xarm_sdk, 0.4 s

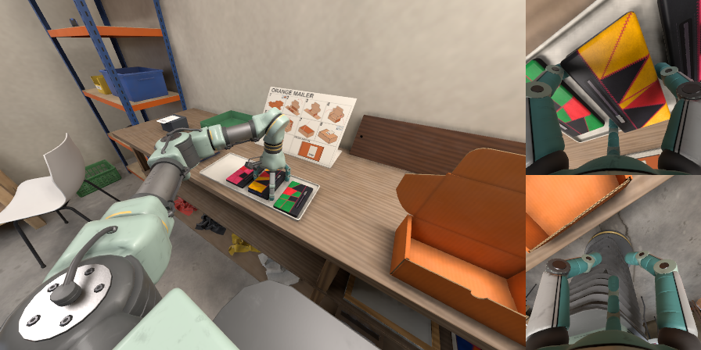R 344 -248 141, -1 -1 -100, -87 -49 1, 40, tips 0 -28 146, 24 14 146, -24 14 146. L 534 313 19, 0 0 -100, -5 100 0, 123, tips 0 69 147, 60 -35 146, -60 -34 146. Base. Head 35 37. Camera 97 50 452, 65 45 -61, 57 -82 0
right.set_servo_cartesian([344.3, -248.5, 140.7, 179.5, -0.1, -60.4])
right.set_gripper_position(239)
right.move_thumb(0.0, -27.9, 146.1)
right.move_index(24.1, 13.9, 146.4)
right.move_middle(-24.2, 14.2, 146.3)
left.set_servo_cartesian([533.8, 312.8, 18.6, 180.0, 0.2, -177.3])
left.set_gripper_position(734)
left.move_thumb(0.0, 69.5, 146.5)
left.move_index(60.2, -34.5, 146.4)
left.move_middle(-60.1, -34.2, 146.3)
base.move(0.0, 0.0, 0.0)
head.move(34.7, 37.2)

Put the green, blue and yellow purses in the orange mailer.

right.set_servo_cartesian([344.2, -248.4, 140.8, 179.5, -0.1, -60.4])
right.move_thumb(0.0, -27.7, 146.1)
right.move_index(23.9, 13.6, 146.3)
right.move_middle(-24.7, 14.5, 147.1)
left.set_servo_cartesian([533.7, 313.0, 18.3, 180.0, 0.2, -177.3])
left.set_gripper_position(586)
left.move_thumb(0.0, 65.4, 146.5)
left.move_index(48.1, -28.0, 146.3)
left.move_middle(-52.9, -30.7, 146.3)
base.move(0.0, 0.1, 0.0)
head.move(34.6, 37.2)
